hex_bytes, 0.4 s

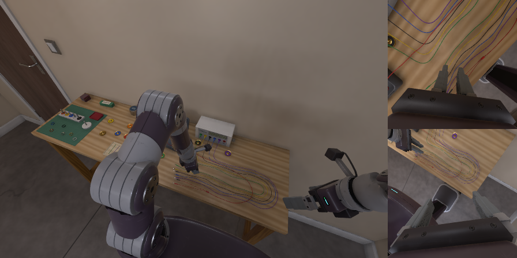R 306 487 181, -24 93 29, 93 13 35, 94. L 8 732 406, 23 97 8, 13 5 -99, 24. Base. Head 21 48. Camera 807, 0 74 67, 100 0 0

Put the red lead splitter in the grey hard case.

80080080080080080000091FA9C92B701701D1CBFD800800800800800
